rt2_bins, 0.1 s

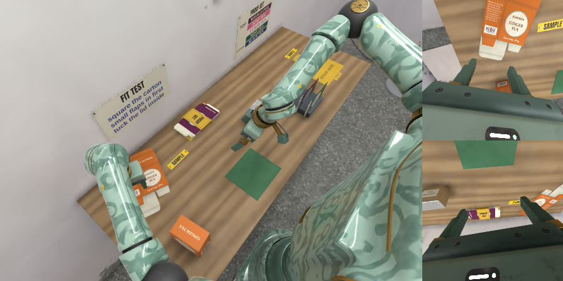R 435 -107 184, 37 7 -93, -18 98 1, 110. L 578 259 164, 6 -3 -100, -39 -92 1, 66. Base. Camera 218 313 847, 36 -42 -83, -77 -64 0

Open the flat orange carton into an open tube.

0 128 128 122 128 128 128 0 128 128 121 128 128 128 102 128 128 128
